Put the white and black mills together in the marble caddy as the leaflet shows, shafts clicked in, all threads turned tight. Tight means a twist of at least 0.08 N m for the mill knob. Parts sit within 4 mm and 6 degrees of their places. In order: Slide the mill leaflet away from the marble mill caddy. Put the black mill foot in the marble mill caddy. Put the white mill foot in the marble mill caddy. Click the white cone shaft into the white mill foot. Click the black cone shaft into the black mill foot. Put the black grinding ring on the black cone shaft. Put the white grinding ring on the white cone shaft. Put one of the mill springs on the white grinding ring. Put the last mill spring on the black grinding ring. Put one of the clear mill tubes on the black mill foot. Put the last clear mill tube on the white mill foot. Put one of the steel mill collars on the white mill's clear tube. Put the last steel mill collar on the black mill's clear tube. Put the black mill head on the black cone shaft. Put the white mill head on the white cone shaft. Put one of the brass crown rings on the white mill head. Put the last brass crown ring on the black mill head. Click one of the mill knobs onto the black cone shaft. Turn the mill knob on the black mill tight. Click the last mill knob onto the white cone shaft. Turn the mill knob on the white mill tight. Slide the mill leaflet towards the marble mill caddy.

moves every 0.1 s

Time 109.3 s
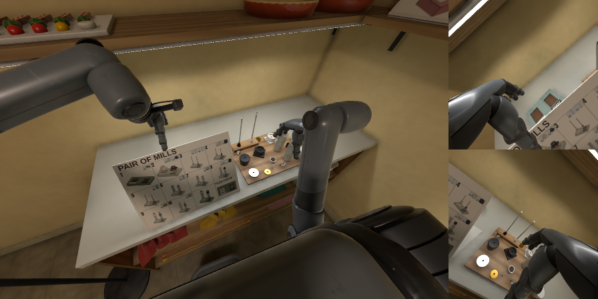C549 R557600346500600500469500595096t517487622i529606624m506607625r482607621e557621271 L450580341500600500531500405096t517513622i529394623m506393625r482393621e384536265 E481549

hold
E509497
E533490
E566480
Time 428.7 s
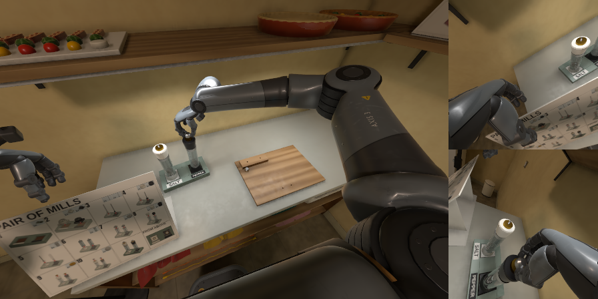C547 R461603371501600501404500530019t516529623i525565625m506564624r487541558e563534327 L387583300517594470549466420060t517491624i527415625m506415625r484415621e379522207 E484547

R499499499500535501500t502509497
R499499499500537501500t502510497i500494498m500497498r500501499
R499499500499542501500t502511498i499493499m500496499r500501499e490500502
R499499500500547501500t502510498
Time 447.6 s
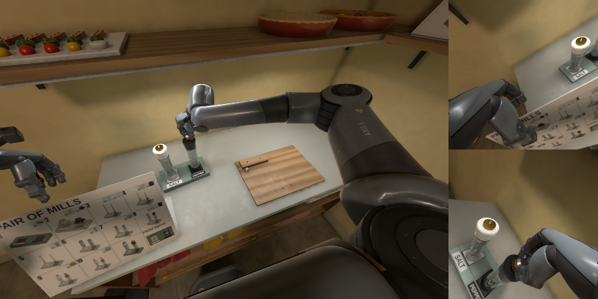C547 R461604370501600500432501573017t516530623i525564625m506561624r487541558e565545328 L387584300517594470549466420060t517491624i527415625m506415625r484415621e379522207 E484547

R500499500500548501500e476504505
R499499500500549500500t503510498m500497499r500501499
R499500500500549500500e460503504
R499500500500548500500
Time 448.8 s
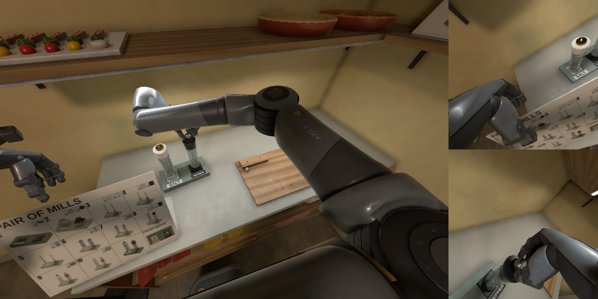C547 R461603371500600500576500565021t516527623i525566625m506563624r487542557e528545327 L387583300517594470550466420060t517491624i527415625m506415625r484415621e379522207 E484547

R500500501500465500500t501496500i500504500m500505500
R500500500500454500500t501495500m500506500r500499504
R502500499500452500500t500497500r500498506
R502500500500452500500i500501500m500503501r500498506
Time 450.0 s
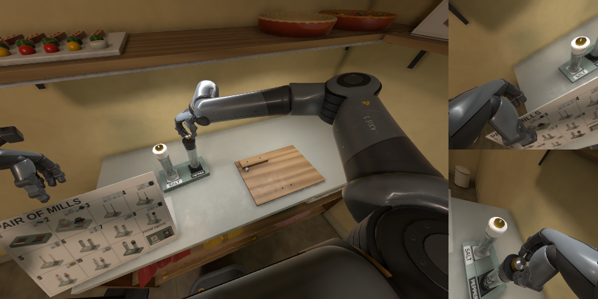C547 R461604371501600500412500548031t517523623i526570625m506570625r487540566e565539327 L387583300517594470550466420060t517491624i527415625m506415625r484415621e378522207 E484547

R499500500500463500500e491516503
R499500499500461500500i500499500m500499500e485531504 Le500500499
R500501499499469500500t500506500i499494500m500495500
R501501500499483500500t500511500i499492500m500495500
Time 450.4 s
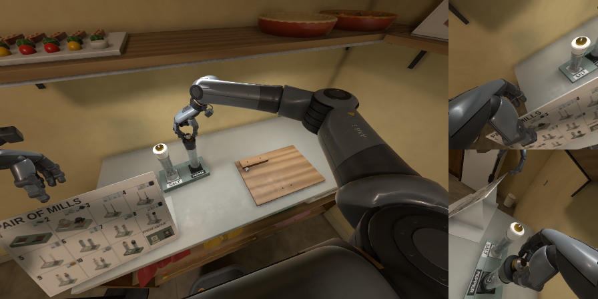C547 R461604371500600500401500490028t517524623i525568625m506569625r487540566e560548329 L387583300517594470550466420060t517491624i527415625m506415625r484415621e379522207 E484547

R501500500500492500500i500495500m500494500
Rt500499500i500500499m500494500
Rt500501499i500497499m500499499
Rt501506498i500494499m500499499r500500499
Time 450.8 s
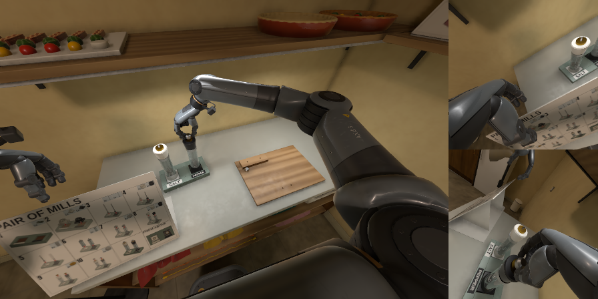C547 R461604371500600500402500483020t516528624i525566625m506563625r487540566e558549329 L387583300517594470549466420060t517491624i527415625m506415625r484415621e379522207 E484547

Rt501511497i499493499m500498498r500500497
Rt501509498
R500499500500504500500r500500497
R500499501501520499500r500500497
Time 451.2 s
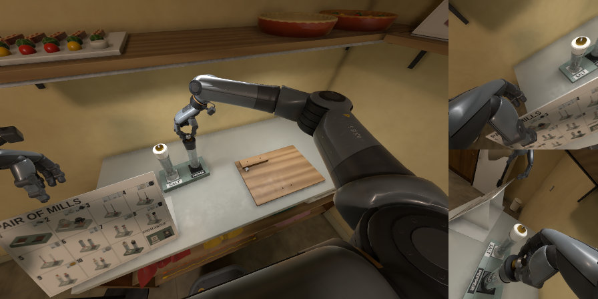C547 R461604371500600500401500485018t516530623i525565625m506562624r487540563e559549329 L387583300517594470549466420060t517491624i527415625m506415625r484415621e379522207 E484547

R501499501501535499500t502509498r500500497
R501499499500540501500t502510497i499493498r500500497
R500500499500540501500t502511497i499492498m500497499r500500497e513495497
R500500499500541501500
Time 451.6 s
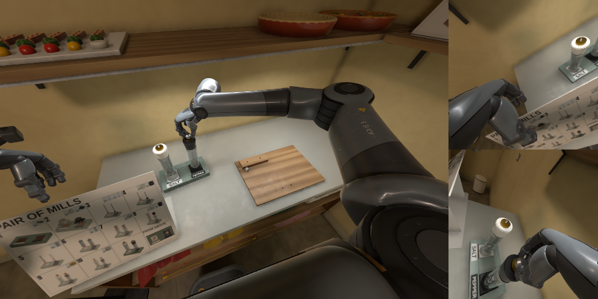C547 R461604371501600500408501540017t516530623i525565625m506562623r487540559e565544328 L387583300517594470549466420060t517491624i527415625m506415625r484415621e379522207 E484547

R499500500500544500500r500501498
R499500500500546500500t503511497
R499500500500547501500
R499500500500548501500r500501499
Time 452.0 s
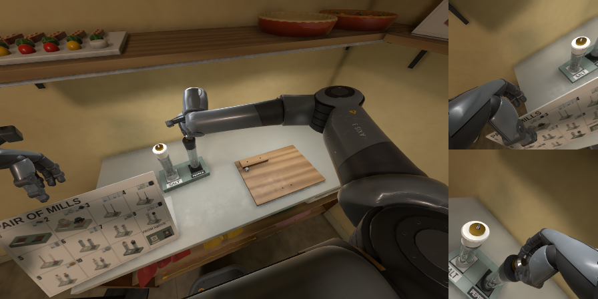C547 R461603371500600500454501589017t516530623i525565625m506562623r487541557e561546329 L387583300517594470550466420060t517491624i527415625m506415625r484415621e379522207 E484547

R499500500500549500500e462503505
R499500500500549500500 Le501497500
R499500500500548500500
R500500500500548500500
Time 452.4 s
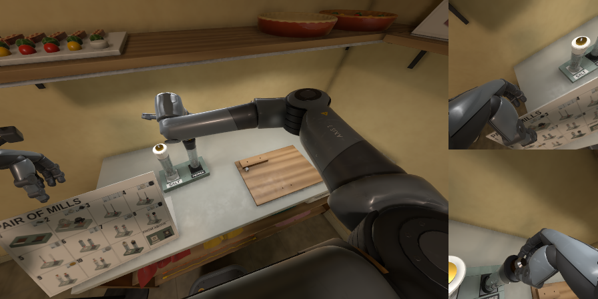C547 R461604371499600500517500599017t516530623i525565625m506562623r487542557e545548330 L387583300517594470550466420060t517491624i527415625m506415625r484415621e379522207 E484547

R500500499499548500500e453499494
R500500499499542499500t501507499i500495499m500499500e458487492 Le499502500
R500500499499524499500t500501500i500499500m500499500e474487494
R500499500500509500500t500499500i500501500m500501500
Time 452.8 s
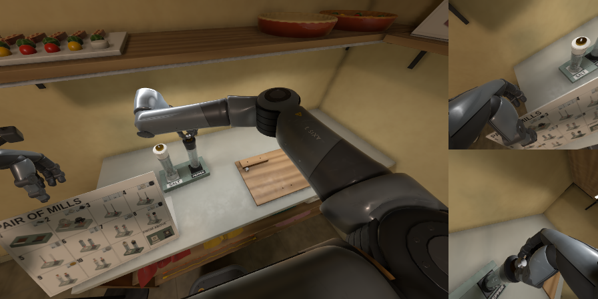C547 R461604371500600500574500567018t516529624i525565625m506562624r487542557e529546327 L388584300517594470549466420060t517491624i527415625m506415625r484415621e379522207 E484547

R501500500500504500500t501499500i500502500m500502500e495493498 Le501499500
R501500500500495500500t501498500i500502500m500503500e504492501
R500499501500475500500t501498500i500503500m500503500e523488505
R500499501500459500500t500495499i500504499m500505500r500499503
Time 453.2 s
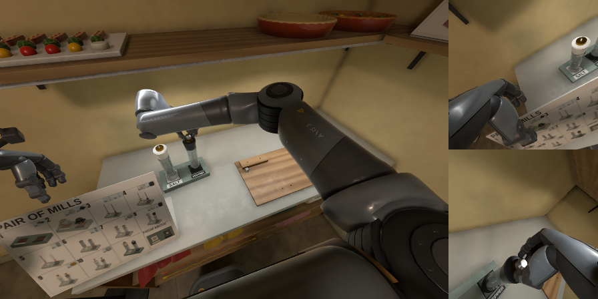C547 R461604371500600500564500577023t517527624i525568625m506565624r487542557e532542328 L387584300517594470550466420060t517491624i527415625m506415625r484415621e379522207 E484547

R501500500500453500500t500496500m500505501r500499505
R502500500500452500500t500498500i500502500r500499505
R502500500500452500500r500499506
R500499500500452500500m500501500r500499505
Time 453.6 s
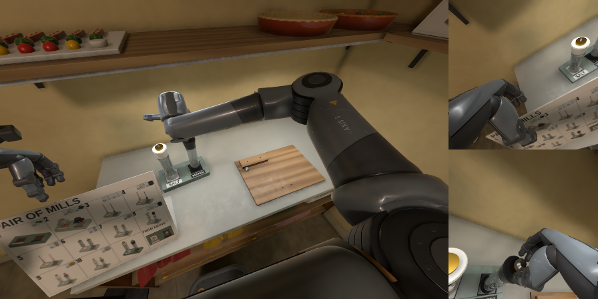C547 R461603371500600500497500600031t516523623i526571625m506570625r487541563e550539329 L387583300517594470550466420060t517491624i527415625m506415625r484415621e379522207 E484547

R499500500499452500500
R500500500500452500500i500499500r500500502
R501500501500453500500e521494496
R501500501500455500500
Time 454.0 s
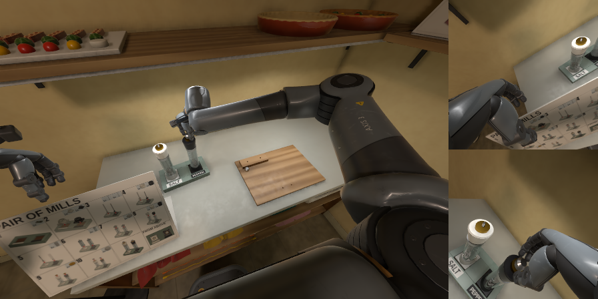C547 R461604370502600500431501573031t516523623i526571625m506570624r487540566e564539328 L387583300517594470549466420060t517491624i527415625m506415625r484415621e379522207 E484547

R500499501500459501500
R499499501499462501500
R499499502500463500500
R499500500500462500500e487526505
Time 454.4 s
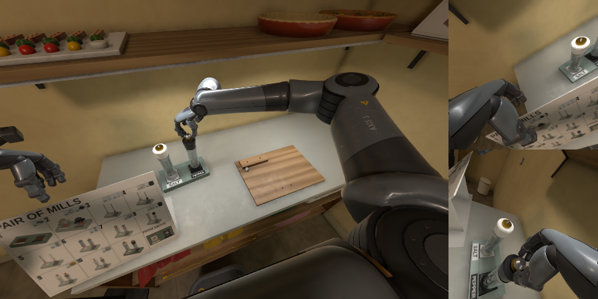C547 R461604371500600501402500521031t516523623i526570625m506570624r487540567e563539328 L387583300517594470549466420060t517491624i527415625m506415625r484415621e379522207 E484547

R500501499500464500500t500503500i500496500m500497500e484532504 Le500500500
R501501499500476500500t500508500i499494500m500491500
R501500500500488500500t500510500i499494500m500493500
Rt500504500i499494500m500495500
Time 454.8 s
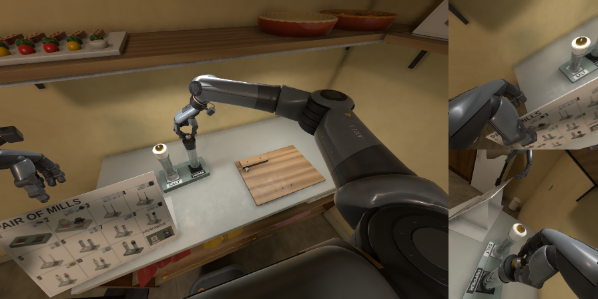C547 R461604371499600500401500484020t516529624i525567625m506563625r487540567e558548329 L387583300517594470550466420060t517491624i527415625m506415625r484415621e379522207 E484547

Rt500500499i500496499m500500499
Rt501505498i500495498m500498499r500500499
Rt502511497i500494497m500497498r500500497
Rt502512497i500494498m500496499
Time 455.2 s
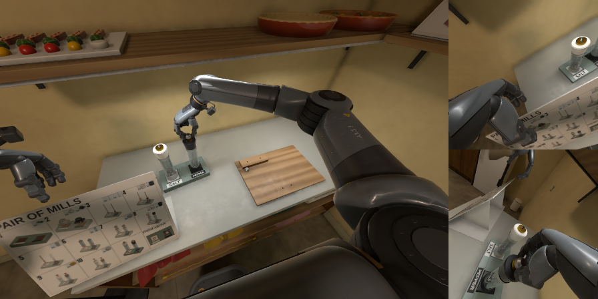C547 R461604371500600500401500483018t516529623i525565625m506562624r487540565e558548329 L388583300517594470549466420060t517491624i527415625m506415625r484415621e379522207 E484547

Ri499493498r500500497
R500499500500511500500r500500497
R500499500500528500500t501508498m500498499r500500497
R501499500500538500500t501506499i500494499r500500497
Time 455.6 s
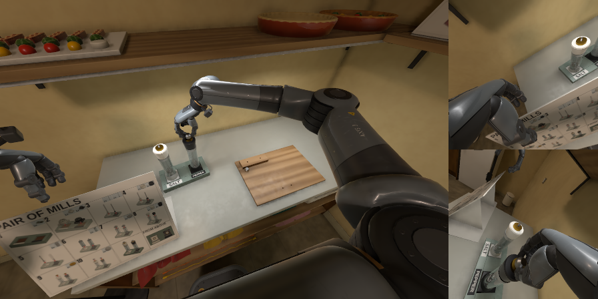C547 R461604371500600500400500503017t516530623i525565625m506562624r487540561e562546328 L388583300517594470549466420060t517491624i527415625m506415625r484415621e379522207 E484547

R501499499500539500500t501507498r500500497
R500500499500539501500t501509498i499493498e509498498
R499500499500541501500t502511497m500497499r500501498
R499500500500544500500
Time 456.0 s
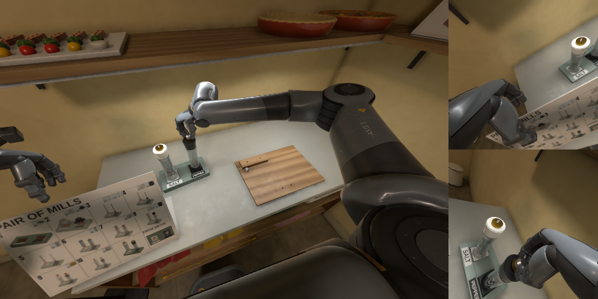C547 R461604371501600500415501553018t516529623i525565625m506562624r487540559e566544328 L387583300517594470550466420060t517491624i527415625m506415625r484415621e379522207 E484547

R499500500500546500500r500501499
R499499500500548501500r500501499e477504505
R499499500500549501500
R500500501500549500500
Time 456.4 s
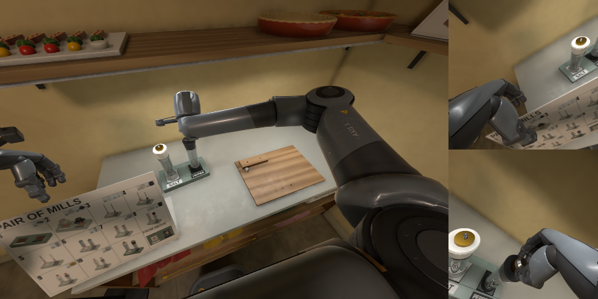C547 R461604371500600499479501598017t516530623i525565625m506562624r487542557e556547329 L387584300517594470550466420060t517491624i527415625m506415625r484415621e379522207 E484547

R499499500500548500500e457503502
R499499499500548500500
R500500500500549499500
R500500499499548499500t502509498r500501499e452500492
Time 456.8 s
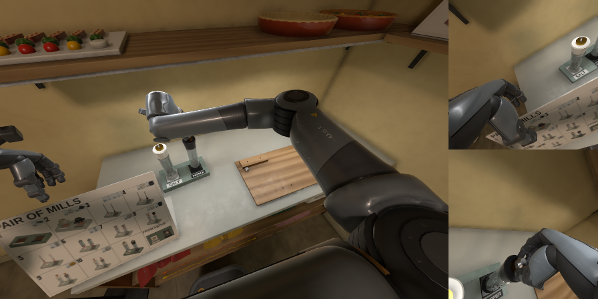C547 R461603371499600500550500587017t516530623i525565625m506562624r487542557e538549329 L388583300517594470550466420060t517491624i527415625m506415625r484415621e379522207 E484547

R500500499499534500500t501504499i500497499m500499499r500501500e465489494
R500499499500517500500t500499500i500501500m500501500r500499500
R501499500500507500500i500501500r500499501e493492498
Rt500499500i500502500m500502500
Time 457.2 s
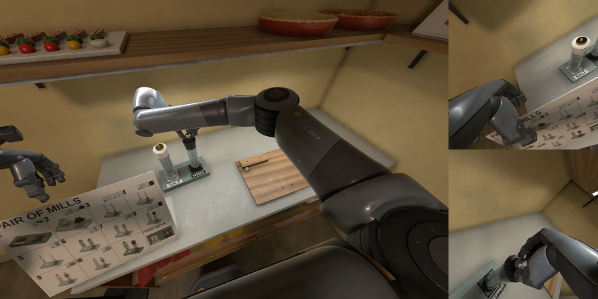C547 R461604371500600500576500565020t516528623i525566625m506563624r487542557e528545327 L388583300517594470549466420060t517491624i527415625m506415625r484415621e379522207 E484547

R500499500500487500500t500498500i500502500m500502500e511492503
R500500500500467499500t500496500i500504500m500504500
R501500500500455500500t500496500m500504500
R502501500500452500500m500504500r500500501
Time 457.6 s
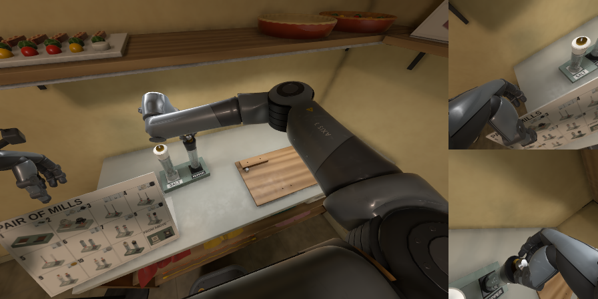C547 R461605371500600500543500590027t516524623i526570625m506567624r487542557e539543329 L388584300518594470549466420060t517491624i527415625m506415625r484415621e379522207 E484547

R502500500500452500500t501499500m500503500r500499505
R501500500500452500500m500502501r500498506
R500499500500452500500r500499506
R499499500500451500500r500500504e533497496
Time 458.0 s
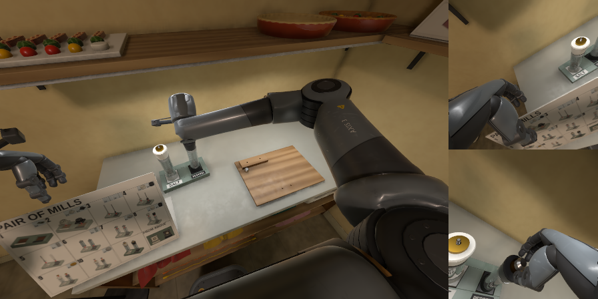C547 R461605371501600500481500598030t517523623i526571625m506570624r487540563e557542329 L387584300517594470549466420060t517491624i527415625m506415625r484415621e379522207 E484547

R500499501500452500500m500501500r500500503
R501499501500453501500
R500499501499457501500
R500499502500461500500
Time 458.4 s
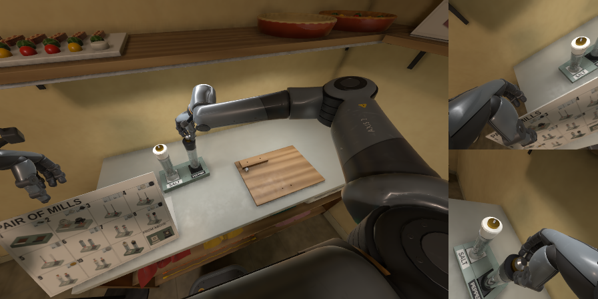C547 R461605370501600500417501555031t517523623i526571625m506571625r487540566e565540328 L387584300517594470550466420060t517491624i527415625m506415625r484415621e379522207 E484547

R499499501500463500500
R499499500500462500500
R500500500500462500500e485528504 Le501500500
R500500499499468500500t500505500i499494500m500494500
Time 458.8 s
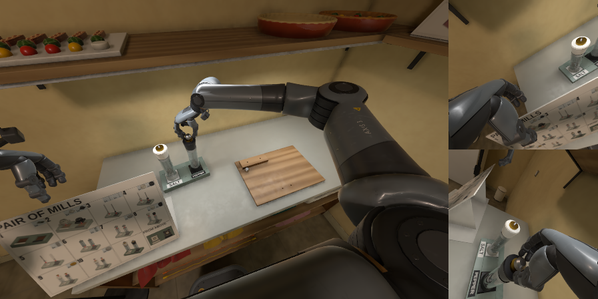C547 R461604371501600501400501508031t517523623i526571625m506571625r487540566e561546329 L388584300517594470549466420060t517491624i527415625m506415625r484415621e379522207 E484547

R501501499499481500500t500510500i499489500m500489500
R500499500500492500500t500503500i500498500m500499500
R500500499500497500500t501506499i500498499m500498499r500500498
Rt501510497i500496498m500498498r500500497
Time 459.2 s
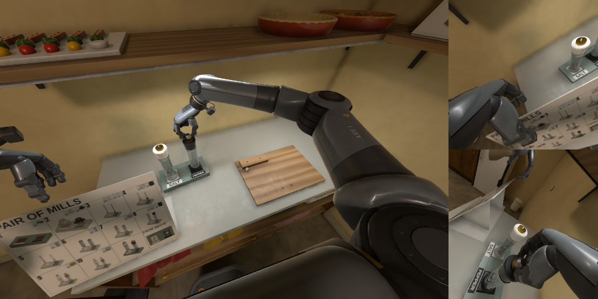C547 R461604371500600500402500483021t517528623i525566625m506565624r487540566e558549329 L387583300517594470550466420060t517491624i527415625m506415625r484415621e379521207 E484547

Rm500496498r500500497
Rt501510497i499494498m500495498r500500497
R500500501501510500500t501506499i500495499m500497499r500500497
R501499501501527500500r500500497
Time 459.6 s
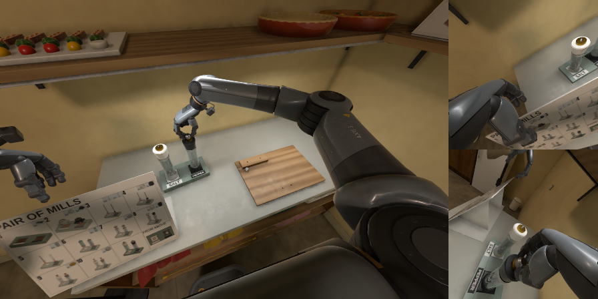C547 R461604371500600500401500489018t517530623i525565624m506564624r487540562e559548329 L387583300517594470549466420060t517491624i527415625m506415625r484415621e379521207 E484547

R501499500500538500500m500498500r500500497
R501500499500540500500t501507498
R500500499500540501500t501509498i500495499m500497499r500501498e509497498
R499500500500542501500t501510497i500494498m500496498
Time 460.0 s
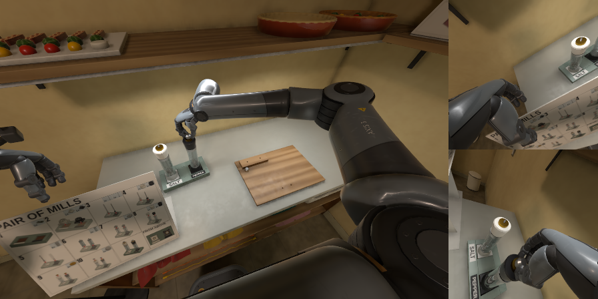C547 R461604371501600500411501545019t516530623i525565625m506564624r487540559e566544328 L387583300517594470549466420060t517491624i527415625m506415625r484415621e379521207 E484547

R499500500500545501500r500501499
R499500500500547501500r500501499
R499500500500548501500r500501499
R499500500500549500500e466505505
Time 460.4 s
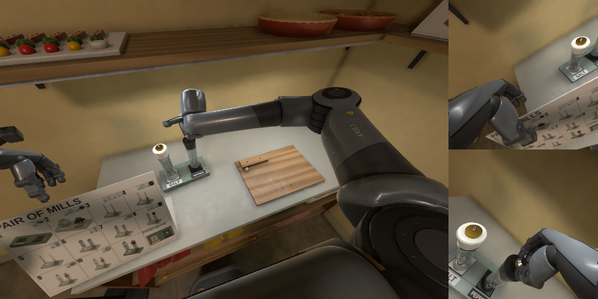C547 R461604371500600499453501588018t516530623i525565624m506564624r487542557e560547329 L387583300517594470550466420060t517491624i527415625m506415625r484415621e379521207 E484547

R499500501500549500500
R499500501500548500500e458504501
R500500500500548500500
R500500500500549500500e454505495
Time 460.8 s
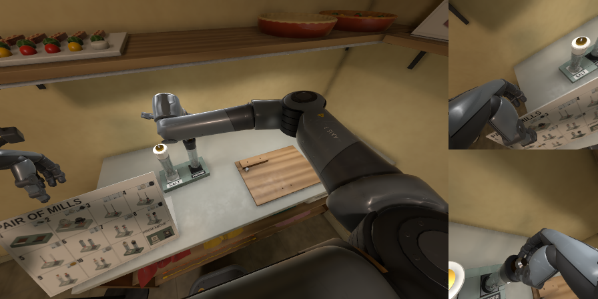C547 R461604371499600500533500595018t516530623i525565624m506564624r487542557e543550329 L387584300517594470550466420060t517491624i527415625m506415625r484415621e379521207 E484547

R500500499499548500500t503509498i500495499m500497499r500501499e452498493
R500500499499535499500t501504500i500498500m500499500r500501500e466491492
R500500499500517499500t500499500i500501500m500501500r500499500
R501499500500506500500r500499501e493493499
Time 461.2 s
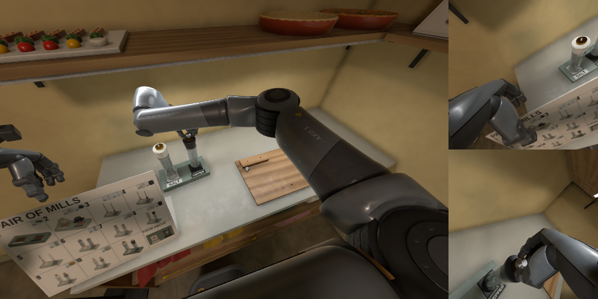C547 R461603371500600500574500567019t516529623i525565624m506564624r486543557e529547327 L388583300517594470549465420060t517491624i527415625m506415625r484415621e380521207 E484547

R501500500500503500500t500499500i500502500m500502500
R501500501500488500500t500498500i500502500m500502500e511491503
R500500501500467500500t500497500i500503500m500503500
R501499500500454500500i500502500
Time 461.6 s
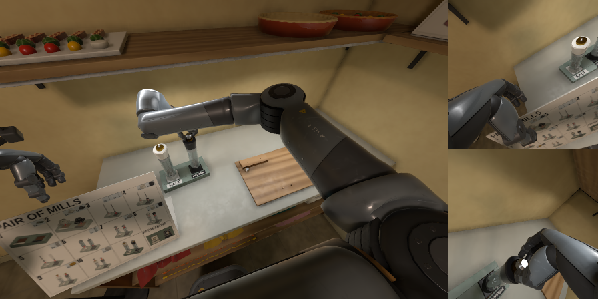C547 R461604371500600500566500575024t516526623i525567624m506567624r487542557e534544328 L388583300517594470549466420060t517491624i527415625m506415625r484415621e379521207 E484547

R502500499499451500500
R502500500500452500500t500499500m500501500r500499503
R501500501500452500500t501499500i500501500m500502500r500499505
R500500500500451500500r500499505
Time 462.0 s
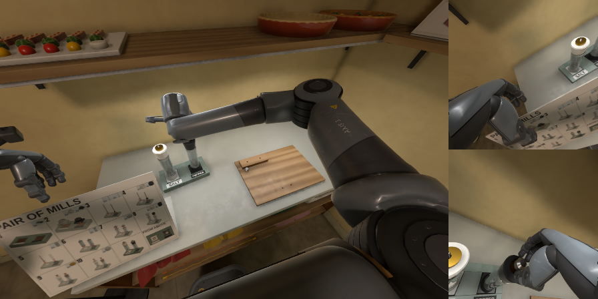C547 R461604371501600500499500600028t516525623i526569624m506569624r487541559e552543329 L387583300517594470549466420060t517491624i527415625m506415625r484415621e379521207 E484547

R499500500500451500500t501499500i500501500r500499505e534497496
R500500500500452500500i500501500r500499504
R501499500500452500500m500500501r500500503
R501499501500454501500
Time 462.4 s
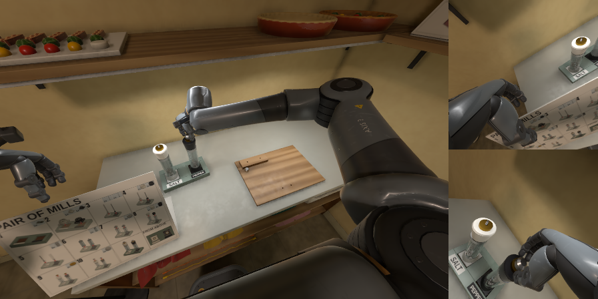C547 R461604370502600500426501567030t517524623i526570624m506570624r487540566e564541328 L387583300517594470550466420060t517491624i527415625m506415625r484415621e379521207 E484547

R500499502500458501500r500500501
R499499501499461500500
R499500500499462500500
R499500500500462500500m500498500e485527503
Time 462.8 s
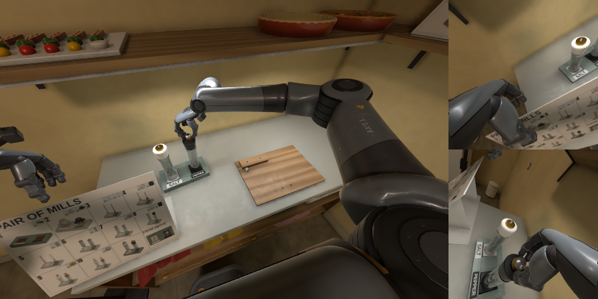C547 R461604371501600500401501512030t517524623i526570624m506570625r487540566e563543328 L387583300517594470550466420060t517491624i527415625m506415625r484415621e379521207 E484547

R500500499500471500500t500506501i499494501m500495500
R501501499500484500500t500510501i499490501m500495500
R501499500500493500500t500504500i500495500m500494500
Ri500497499m500494500
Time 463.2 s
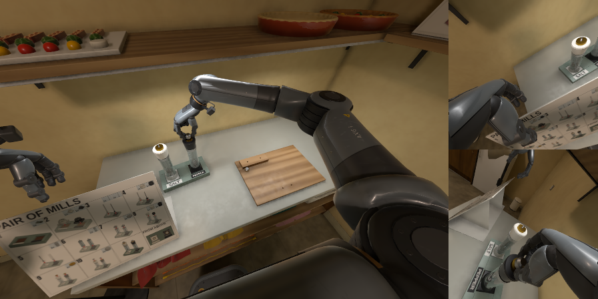C547 R461603371500600500401500483020t517528624i525565626m506564625r487540566e558549329 L387583300517594470550466420060t517491624i527415625m506415625r484415621e379521207 E484547

Rt501505498i499494498m500499499
Rt501511497i499492498m500499498r500500498
R500500500500501500500t501514497i499492498m500498498r500500497
R500499500500513500500i499491498m500497499r500500497
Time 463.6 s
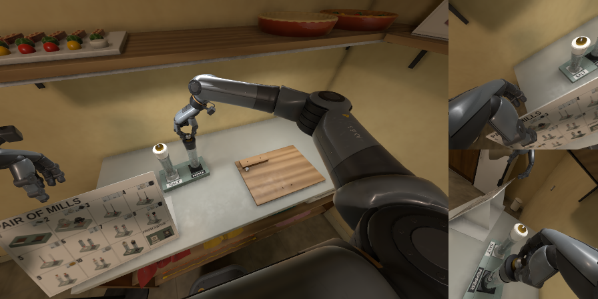C547 R461604371500600500401500483018t516529623i525564625m506563624r487540565e558549329 L388583300517594470549466420060t517491624i527415625m506415625r484415621e379521207 E484547

R501499501501531500500t502512497r500500497
R501499500501539500500r500500497
R501500498500540501500t503513496i499490497m500496498r500500497e515493497
R500500499500540501500r500500497
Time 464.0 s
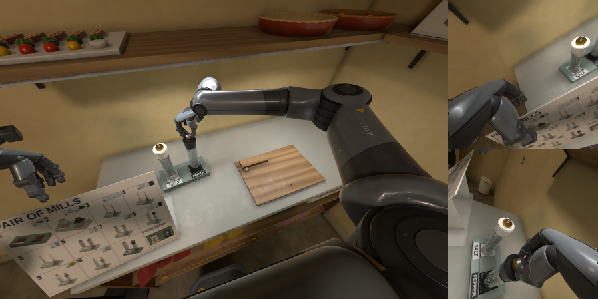C547 R461604371501600501404501528017t516530624i525565625m506563624r487540561e565545328 L387583300517594470549466420060t517491624i527415625m506415625r484415621e379521207 E484547

R499500500500542501500
R499500500500544501500m500497499r500501498
R499500500500546501500
R499499500500547500500
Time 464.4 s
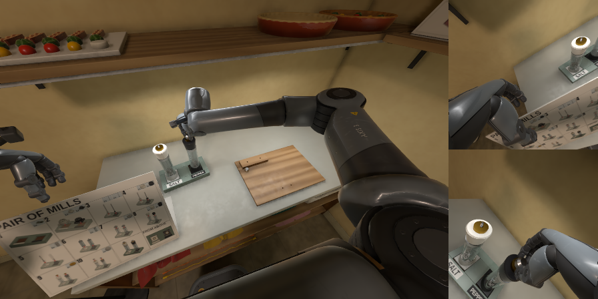C547 R461604371500600500448500585017t516530623i525564625m506563624r487541558e563547328 L387583300517594470550466420060t517491624i527415625m506415625r484415621e379521207 E484547

R499500500500548500500r500501499
R499500500500548500500e461504503
R499499500500547500500 Le499502500
R499500500500547500500t503513497r500501499e456504498
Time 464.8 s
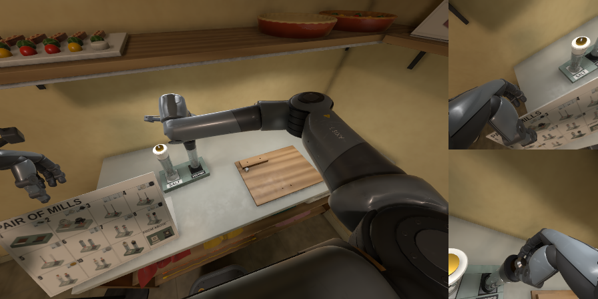C547 R461605371500600500508500600017t516530623i525564625m506563624r487542557e547550330 L387584300517594470550466420060t517491624i527415625m506415625r484415621e379522207 E484547

R500500499499547500500
R500500499499544499500e458496492
R500500499500528499500
hold
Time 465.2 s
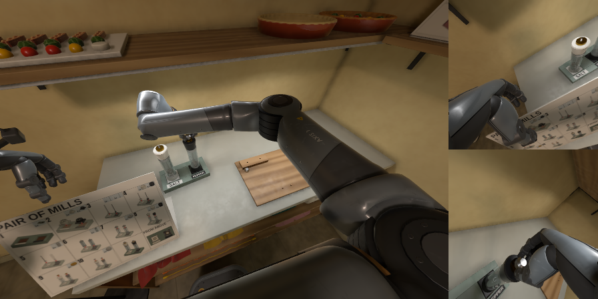C547 R461605371500600500569500573017t516530624i525564625m506562624r486543557e531551327 L388584300517594470549466420060t517491624i527415625m506415625r484415621e379522207 E484547

Rt502512497i499491498m500498500
R501500500499500500500t502510498i499492498m500499500
hold
hold
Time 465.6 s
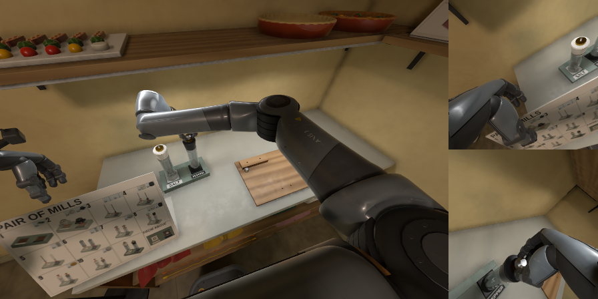C547 R461605371500600500570500572018t516529624i525564625m506563624r486543557e530551327 L387584300517594470550466420060t517491624i527415625m506415625r484415621e379522207 E484547

hold
hold
hold
R501500500500502500500t501505499i500496499m500499500e498494500
